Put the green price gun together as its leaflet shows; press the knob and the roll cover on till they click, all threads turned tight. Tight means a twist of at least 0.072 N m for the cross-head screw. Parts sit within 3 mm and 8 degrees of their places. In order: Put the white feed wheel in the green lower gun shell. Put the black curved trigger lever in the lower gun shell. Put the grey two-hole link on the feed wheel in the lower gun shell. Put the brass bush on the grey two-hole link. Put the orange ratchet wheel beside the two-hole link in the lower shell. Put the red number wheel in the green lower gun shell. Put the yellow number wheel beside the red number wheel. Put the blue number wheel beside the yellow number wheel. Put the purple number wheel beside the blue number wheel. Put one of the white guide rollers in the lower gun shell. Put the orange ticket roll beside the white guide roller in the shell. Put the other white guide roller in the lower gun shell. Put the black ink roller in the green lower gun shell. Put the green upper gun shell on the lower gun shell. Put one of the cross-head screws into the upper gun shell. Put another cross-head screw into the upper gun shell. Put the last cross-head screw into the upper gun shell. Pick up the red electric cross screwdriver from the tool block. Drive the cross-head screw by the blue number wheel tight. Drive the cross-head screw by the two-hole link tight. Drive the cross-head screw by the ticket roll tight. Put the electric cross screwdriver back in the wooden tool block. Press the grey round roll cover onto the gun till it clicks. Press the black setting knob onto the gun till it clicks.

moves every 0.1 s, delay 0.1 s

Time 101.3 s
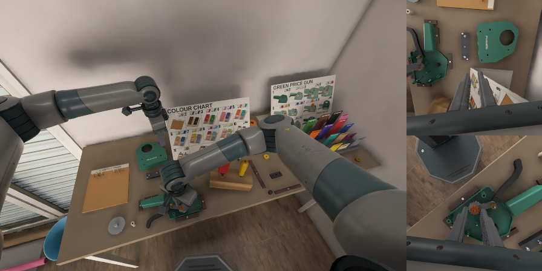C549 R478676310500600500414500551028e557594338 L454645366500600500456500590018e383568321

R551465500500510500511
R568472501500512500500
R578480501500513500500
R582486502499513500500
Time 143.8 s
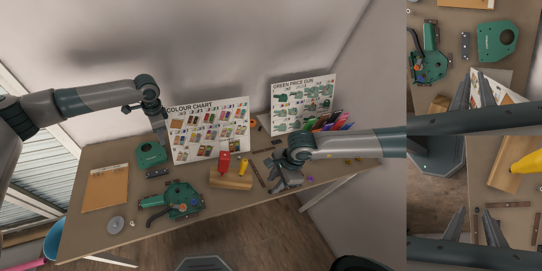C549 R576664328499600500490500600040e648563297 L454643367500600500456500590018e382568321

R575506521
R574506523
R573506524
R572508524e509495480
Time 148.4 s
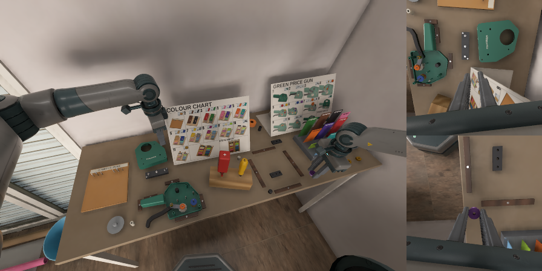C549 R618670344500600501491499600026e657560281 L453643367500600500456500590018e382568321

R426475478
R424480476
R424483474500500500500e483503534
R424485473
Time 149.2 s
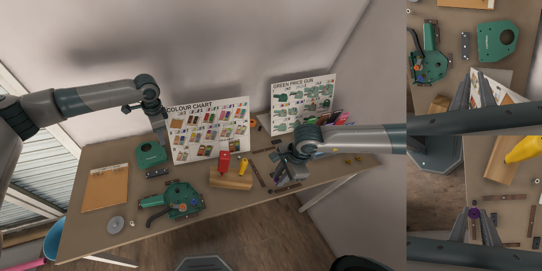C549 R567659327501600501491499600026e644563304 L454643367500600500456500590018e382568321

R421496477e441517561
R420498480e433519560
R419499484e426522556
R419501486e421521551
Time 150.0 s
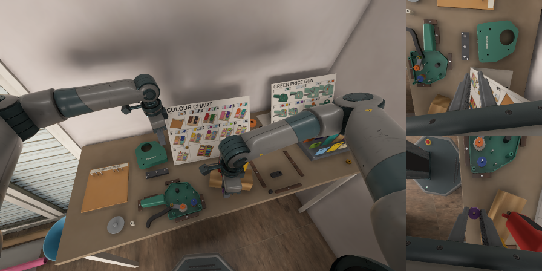C549 R514660317501600500491500600026e593577338 L454643366500600500456500590018e382567321

R427521495
R440527496
R455531497
R473529498
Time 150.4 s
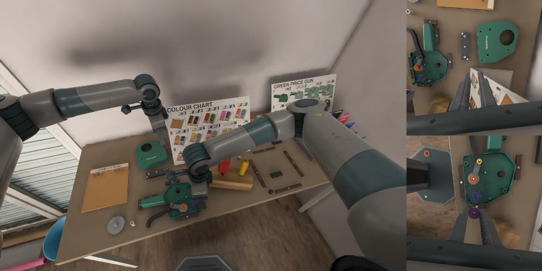C549 R492669315501600500491501600026e571586340 L454643366500600500456500590018e383568321

R488524499
R497515500
hold
hold
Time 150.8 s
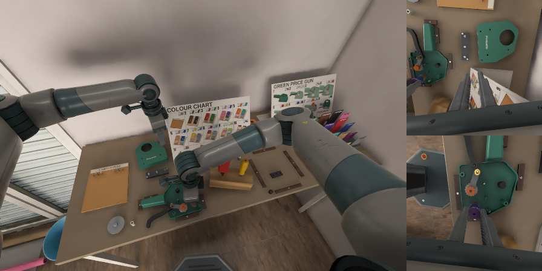C549 R488675315500600500491500600026e567590339 L454643366500600500456500590018e382568321

hold
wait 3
R503499499
hold
hold
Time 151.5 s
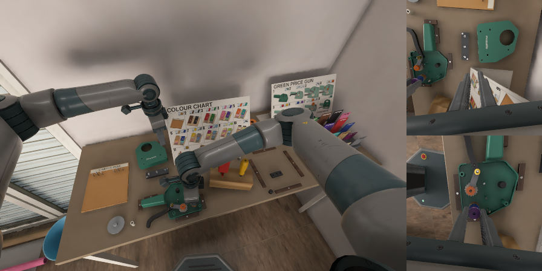C549 R489675316500600500491500600026e568591339 L454643366500600500456500590018e383568321

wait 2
R501500499
R501501499
R501502499
R501502499
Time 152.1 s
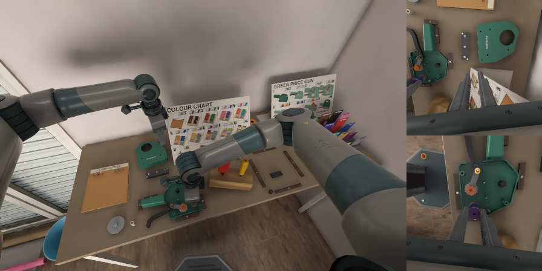C549 R489676316500600500491500600026e568591339 L454643366500600500456500590018e383568321

R501503499
R501503499
R501503499
R501502499
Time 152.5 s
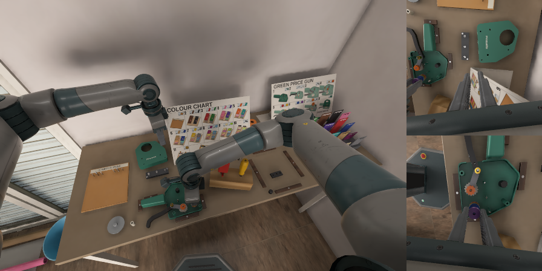C549 R489677316500600500491500600026e568591338 L454643366500600500456500590018e383568321

R500503499
R501504499
R501506499
R501506499
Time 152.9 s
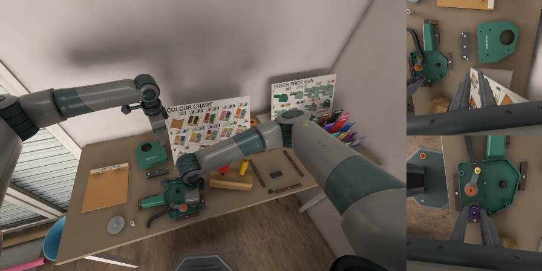C549 R489678316500600500491500600026e568592338 L454643366500600500456500590018e383568321

R501506499
R501506499
R501507499
R501507499
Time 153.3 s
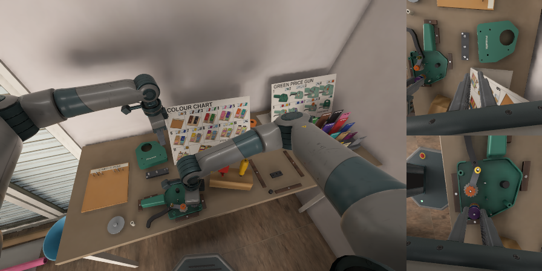C549 R489681316500600500491500600026e568594337 L454643366500600500456500590018e383568321

Re498500500
R501502499
hold
hold
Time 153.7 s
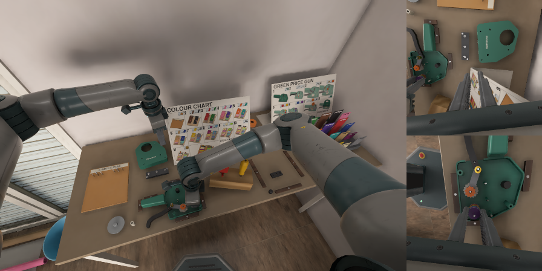C549 R489682316500600500491500600026e568594337 L454643366500600500456500590018e383568321

R501499499500500500510
R501499499500500500506
hold
hold
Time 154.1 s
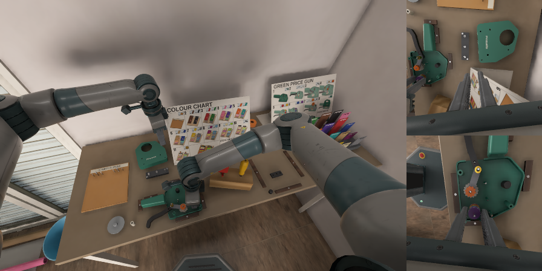C549 R489682315500600500491500600032e568594337 L454643366500600500456500590018e382568321

hold
R501490499
R501478499
R509466499
R520459498500500500508
R538458498
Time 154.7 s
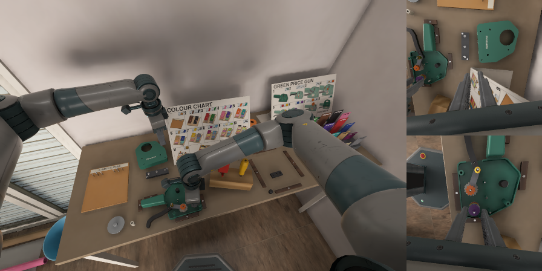C549 R490675315500600500491500600036e571589339 L454643366500600500456500590018e383568321

R554459497
R566463498e567467494
R572467499e574465488
R575471501
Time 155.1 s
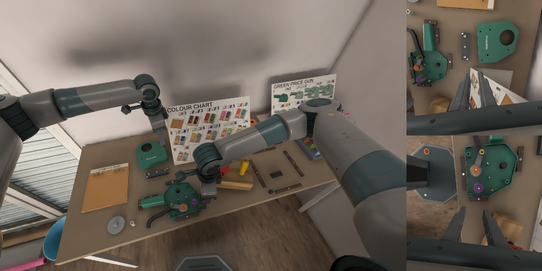C549 R508661315500600501491499600040e591578338 L454643366500600500456500590018e383568321

R576473503
R575474507
R574475511e578466457
R572477520e571465453
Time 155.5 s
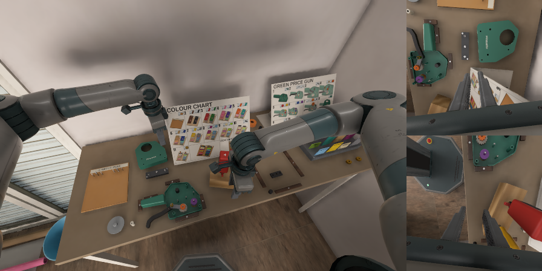C549 R533652318500600500491499600040e619567327 L454643366500600500456500590018e382568321

R569479528
R564483540
R558487548
R553491556
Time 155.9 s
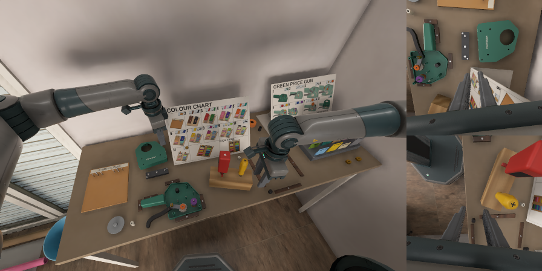C549 R556646329500600500491500600040e639558311 L454643367500600500456500590018e382568321

R549494560
R547498563
R546501564e501496499
R543505564e495499506
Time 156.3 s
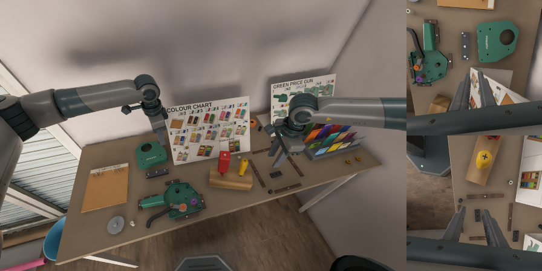C549 R573645349500600499491501600040e643556306 L454643367500600500456500590018e382568321

R541510562e491501511
R534517553e488507514
R527522543e487510515
R517523529
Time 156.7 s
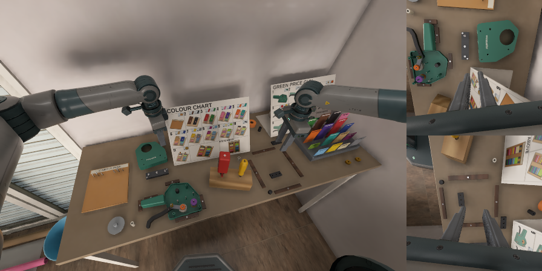C549 R586649370499600499491501600040e640558309 L454644366500600500456500590018e382568321

R509521516
R503514506
hold
hold
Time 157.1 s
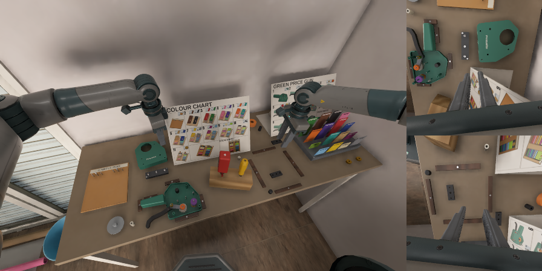C549 R590655376500600500491500600040e638559311 L454643366500600500456500590018e382567320

hold
hold
hold
R499499499
R498499499
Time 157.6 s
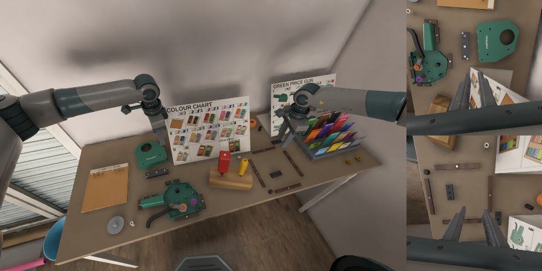C549 R590656376500600500491500600040e638559311 L454643366500600500456500590018e382568321

R497498498
hold
hold
R499499499
hold
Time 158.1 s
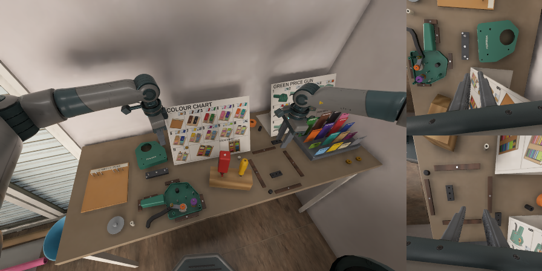C549 R589656376500600500491500600040e638559311 L454643366500600500456500590018e382568321

hold
B500499501
B500493506
B499483515
B499472524
B500462533
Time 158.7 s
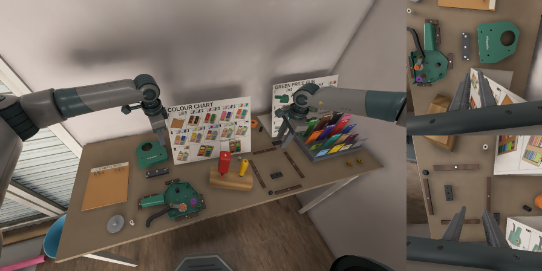C549 R590655376501600500491500600040e641559313 L454643366500600500456500590018e384568319

B500453540
B500446546
B500441551
B501438555
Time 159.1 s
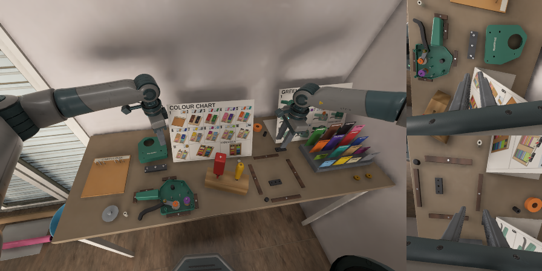C549 R590655376500600500491500600040e640559314 L454643367500600500456500590018e383568319

B501437556
B501437555
B500439554
B500443550
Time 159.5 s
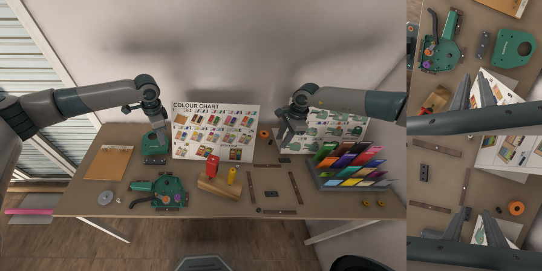C549 R589656376500600500491500600040e639559314 L454643367500600500456500590018e383568318

B500449545
B500456538
B500465531
B500475522
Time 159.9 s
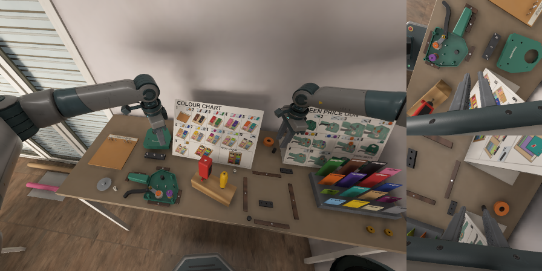C549 R589656376500600500491500600040e638559313 L453643366500600500456500590018e381568319

B500486513
hold
hold
hold
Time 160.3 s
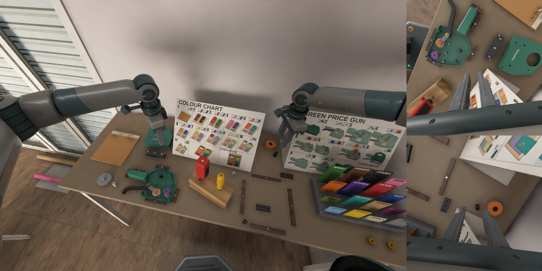C549 R589656376500600500491500600040e637559311 L453643366500600500456500590018e381568320

hold
hold
hold
hold
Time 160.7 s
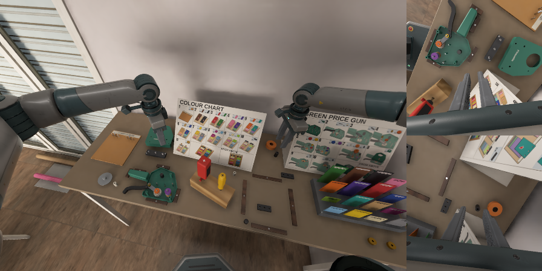C549 R590656376500600500491500600040e638559311 L454643366500600500456500590018e382568321

hold
hold
R500491509500506499526 L507489498500499500508
R503487520500513498500 L519481496500498500500
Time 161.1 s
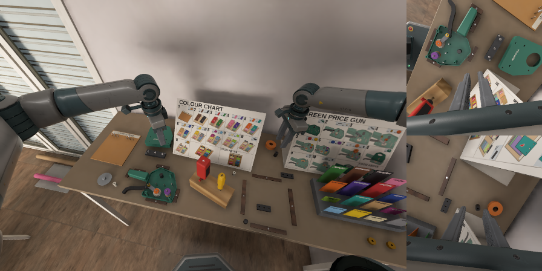C549 R590656376500600500491500600040e638559311 L454643366500600500456500590022e382567321

R505495535500521497500 L540481495500497500500
R508513542500526496500 L557491493500496500500
R507534540500529496500 L570505491500495500500
R507550533500530496500 L575516490500495500500e562513524
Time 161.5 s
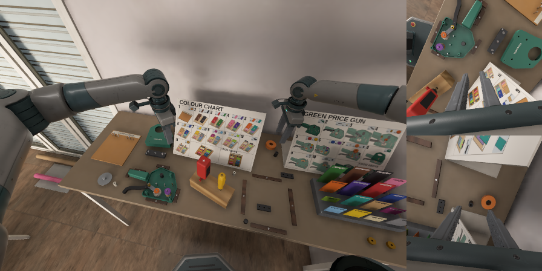C549 R591656388503600499515501599066e629562320 L468638365500600500452500588026e395567328

R506556521500527496500 L576524488500494500500
R504553512500521496500 L575528487501494499500
R502542504 L573532485501495499500
R500529501501506498500 L572534484501495499500
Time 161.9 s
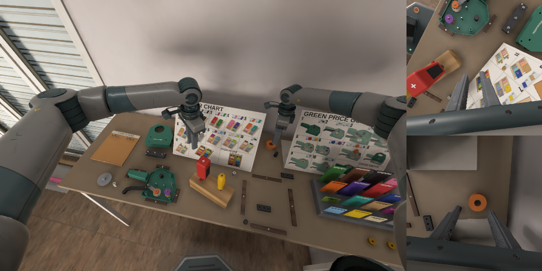C549 R593674395506600496544501590066e618573325 L494647361500600499446500584026e416574333

R499516499 L570537483501495499500
L569539482501495499500e567527498
L565543481500495499500e566527494
L560545482500496500500
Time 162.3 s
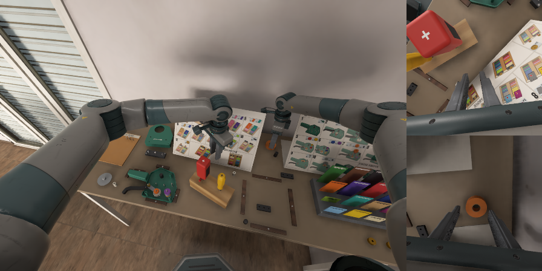C549 R593681395507600496546500589066e617575326 L518660356500600500442500581026e439583334

L549546485
R499498499 L536543488501499499500
L521535492
L509526496
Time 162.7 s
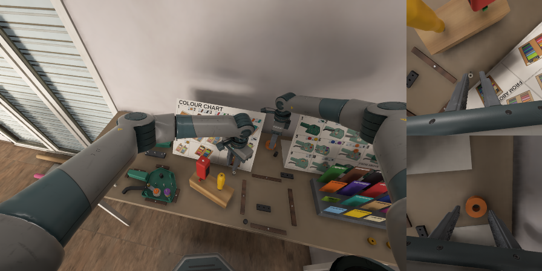C549 R593680395507600496546500589066e616575326 L534675352499600499439500579026e454592329

L502515498
L499507499
hold
hold
